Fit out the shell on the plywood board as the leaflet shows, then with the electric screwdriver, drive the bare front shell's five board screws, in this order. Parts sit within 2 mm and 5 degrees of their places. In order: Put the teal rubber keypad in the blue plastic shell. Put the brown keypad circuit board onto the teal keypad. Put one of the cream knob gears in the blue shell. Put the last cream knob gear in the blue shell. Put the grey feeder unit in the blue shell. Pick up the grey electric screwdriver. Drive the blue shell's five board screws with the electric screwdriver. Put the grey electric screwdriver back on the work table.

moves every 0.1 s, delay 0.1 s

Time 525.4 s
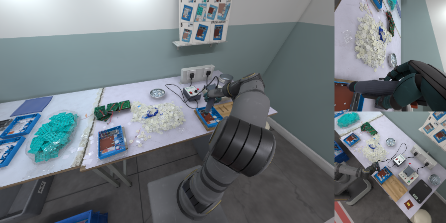C545 R559598369516589543408498539031t513514605i520558605m505558605e532548278 E483545

hold
hold
hold
hold
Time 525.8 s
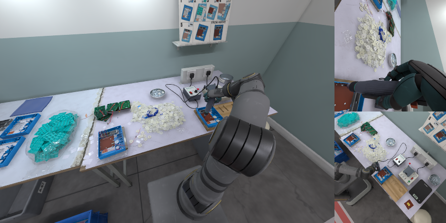C545 R559598369516589543408498539031t513514605i520558605m505558605e532548278 E483545

hold
hold
hold
hold
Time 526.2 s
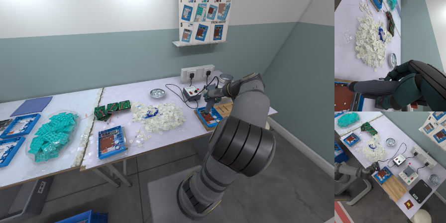C545 R559598369516589543408498539031t513514605i520558605m505558605e532548278 E483545

hold
hold
hold
hold
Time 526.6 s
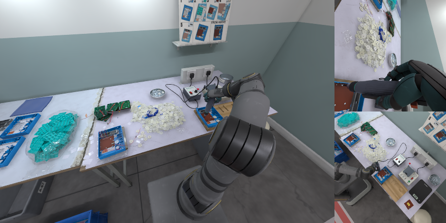C545 R559598369516589543408498539031t513514605i520558605m505558605e532548278 E483545

hold
hold
hold
R500499500
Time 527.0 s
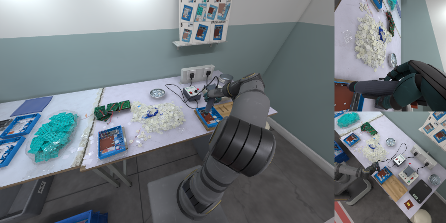C545 R559598369516589543408498539031t513514605i520558605m505558605e532548278 E483545

R500498500t500515497m500494498
R500497501
R500496501t500514497i498493498
hold
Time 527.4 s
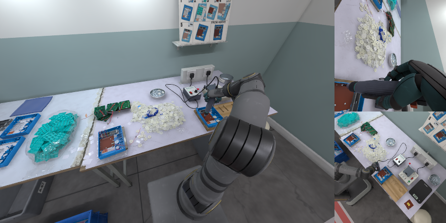C545 R559597369516589542408498539031t513514605i520558605m505558605e532548278 E483545

hold
hold
hold
hold
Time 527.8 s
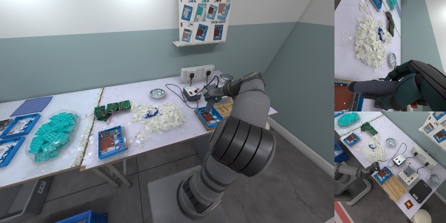C545 R559597369516589542408498539032t513514605i520558605m505558605e532548278 E483545

hold
hold
hold
hold
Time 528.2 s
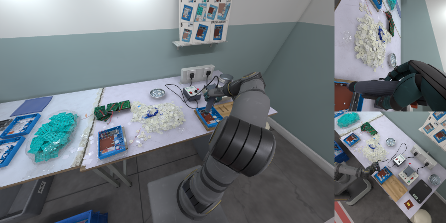C545 R559597369516589543408498539032t513514605i520558605m505558605e532548278 E483545

hold
hold
hold
hold
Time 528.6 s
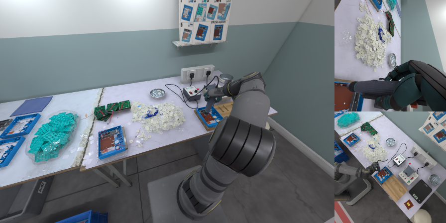C545 R559597369516589543408498539032t513514605i520558605m505558605e532548278 E483545

hold
hold
hold
hold
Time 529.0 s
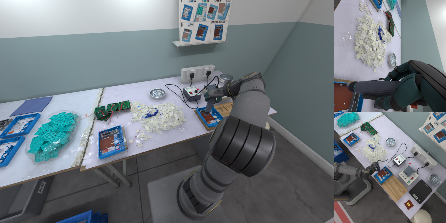C545 R559597369516589543408498539032t513514605i520558605m505558605e532548278 E483545

hold
hold
hold
hold
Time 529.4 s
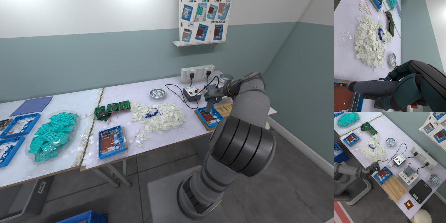C545 R559597369516589543408498539032t513514605i520558605m505558605e532548278 E483545

hold
hold
hold
hold
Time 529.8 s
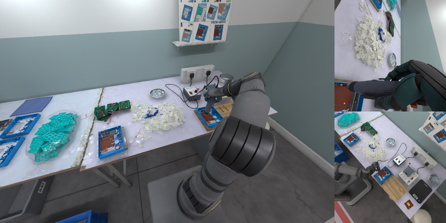C545 R559597369516589543408498539032t513514605i520558605m505558605e532548278 E483545

hold
hold
hold
hold
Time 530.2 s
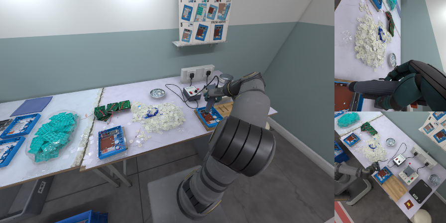C545 R559597369516589543408498539032t513514605i520558605m505558605e532548278 E483545

hold
hold
hold
hold
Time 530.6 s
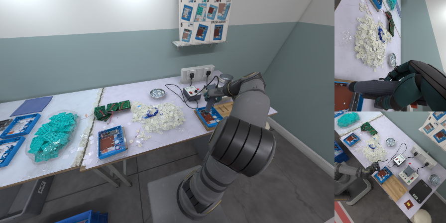C545 R559597369516589543408498539032t513514605i520558605m505558605e532548278 E483545

hold
hold
Ri499494499
hold
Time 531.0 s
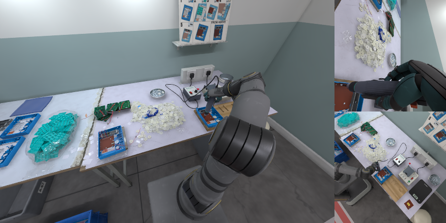C545 R559597369516589543408498539032t513514605i520558605m505558605e532548278 E483545

hold
hold
hold
hold
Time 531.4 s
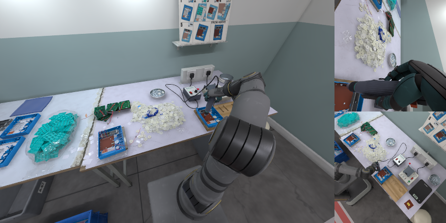C545 R559597369516589543408498539032t513514605i520559605m505558605e532548278 E483545

hold
hold
hold
hold
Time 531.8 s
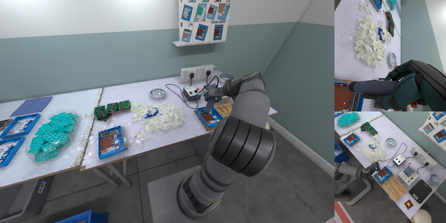C545 R559597369516589543408498539032t513514605i520559605m505558605e532548278 E483545

hold
hold
hold
hold
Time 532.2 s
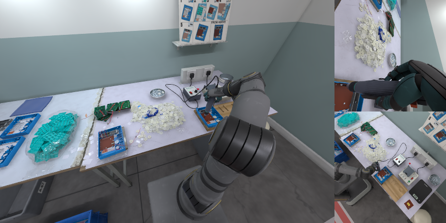C545 R559597369516589543408498539032t513514605i520559605m505558605e532548278 E483545

hold
hold
hold
hold
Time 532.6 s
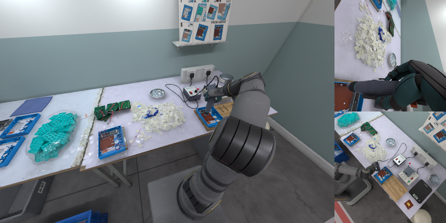C545 R559597369516589543408498539032t513514605i520559605m505558605e532548278 E483545

hold
hold
hold
hold
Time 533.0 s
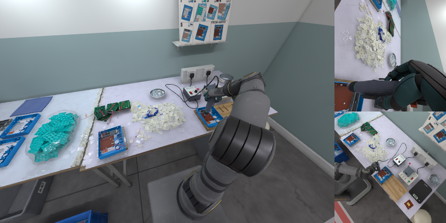C545 R559597369516589543408498539032t513514605i520559605m505558605e532548278 E483545

Rt499514498i499493499
hold
hold
R499499500
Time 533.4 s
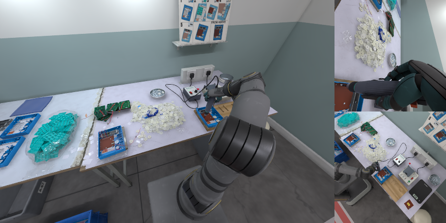C545 R559597369516589543408498539032t512514605i520558606m505558605e532548278 E483545

hold
hold
hold
R500499500
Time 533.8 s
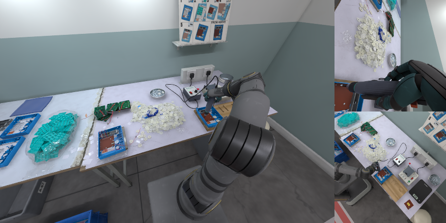C545 R559597369516589543408498539032t512514605i520558606m505558605e532548278 E483545

hold
hold
hold
R499499499
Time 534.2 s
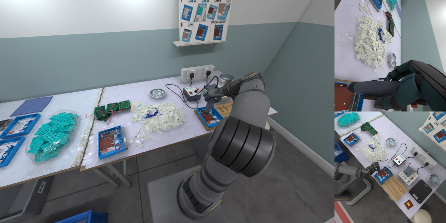C545 R559597369516589543408498539032t512514605i520558606m505558605e532548278 E483545

hold
hold
hold
hold
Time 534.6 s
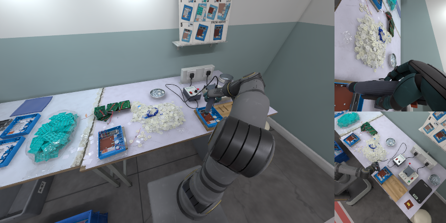C545 R559597369516589543408498539032t512514605i520558606m505558605e531548278 E483545

hold
hold
hold
R499499500
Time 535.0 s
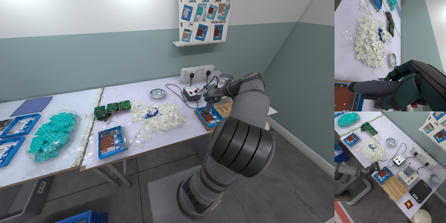C545 R559597369516589543408498539032t512514605i520558606m505558605e531548278 E483545

hold
Rt501514497i499493498m500494498
hold
hold
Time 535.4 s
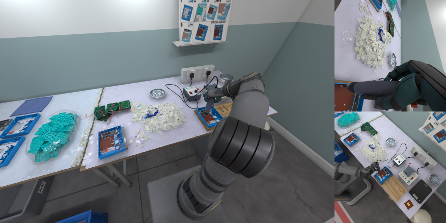C545 R558597369516589543408498539032t512514605i520558606m505558605e531548278 E483545

hold
hold
hold
hold
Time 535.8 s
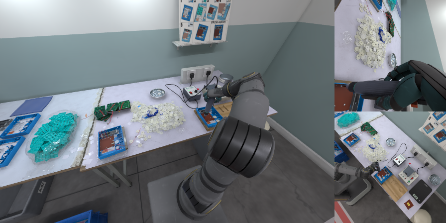C545 R558597369516589543408498539032t512514605i520558605m505559605e531548278 E483545

R500499501
R500499502
hold
hold
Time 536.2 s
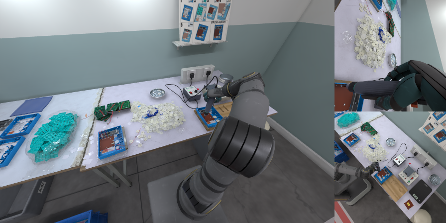C545 R558597369516589542408498539032t512514605i520558605m505559605e531548278 E483545

hold
hold
hold
hold
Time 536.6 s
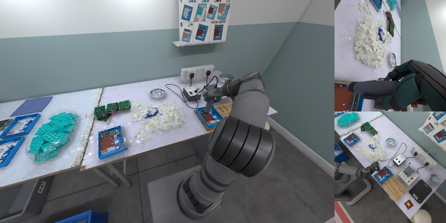C545 R558597369516589543408498539032t512514605i520558605m505559605e531548278 E483545

hold
hold
hold
hold
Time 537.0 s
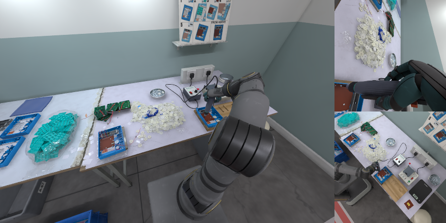C545 R558597369516589543408498539032t512514605i520558605m505559605e531548278 E483545

hold
hold
hold
hold
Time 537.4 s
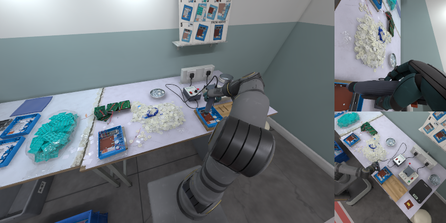C545 R558597369516589543408498539032t512514605i520558605m505559605e531548278 E483545

hold
R500500500
hold
R499500500
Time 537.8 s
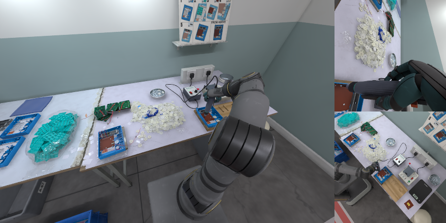C545 R558597369516589543408498539032t512514605i520558605m505559605e531548278 E483545

hold
hold
hold
hold
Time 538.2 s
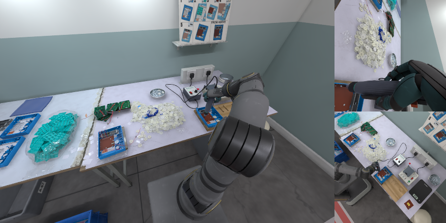C545 R558597369516589543408498539032t512514605i520558605m505559605e531548278 E483545

Rt502514498
hold
hold
hold
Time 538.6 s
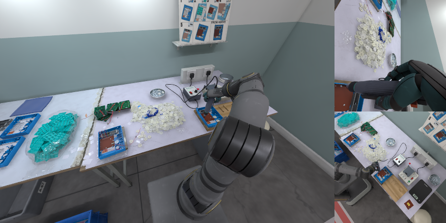C545 R558597369516589543408498539032t513514605i520558605m505558605e531548278 E483545

hold
hold
hold
Rt499514498
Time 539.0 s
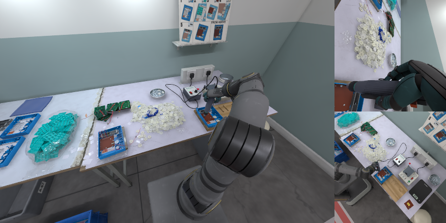C545 R558597369516589543408498539032t514514605i520559605m505558605e531548278 E483545

hold
hold
hold
hold
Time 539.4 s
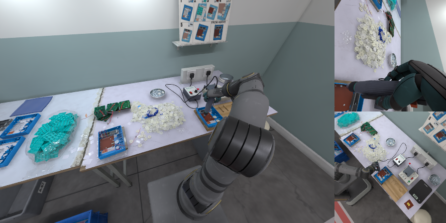C545 R558597369516589543408498539032t513514605i520558605m505559605e531548278 E483545

hold
hold
hold
hold
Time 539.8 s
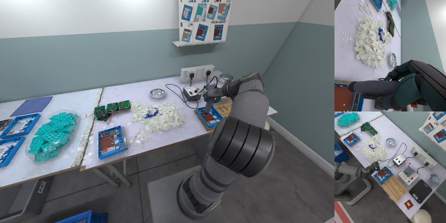C545 R558597369516589543408498539032t513514605i520558605m505559605e531548278 E483545

R500497500
R500496500
hold
R500497500
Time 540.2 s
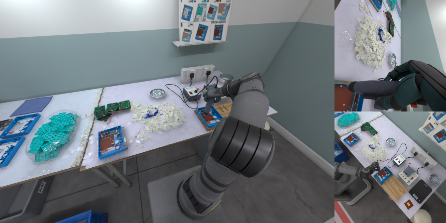C545 R558597369516589543408498539032t513514605i520558605m505559605e531548278 E483545

hold
hold
hold
hold
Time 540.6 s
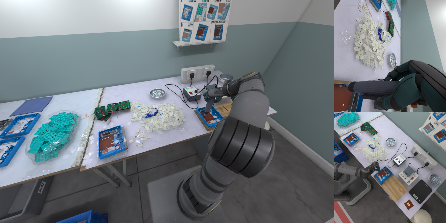C545 R558596369516589543408498539032t513514605i520558605m505559605e531548278 E483545

hold
hold
hold
hold
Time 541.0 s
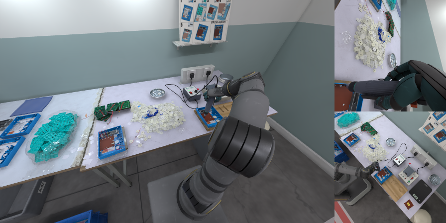C545 R558597369516589543408498539032t513514605i520558605m505559605e531548278 E483545

hold
hold
hold
hold
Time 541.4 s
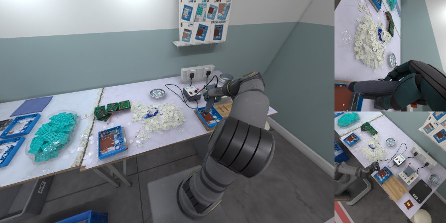C545 R558597369516589543408498539032t513514605i520558605m505559605e531548278 E483545

hold
hold
hold
hold
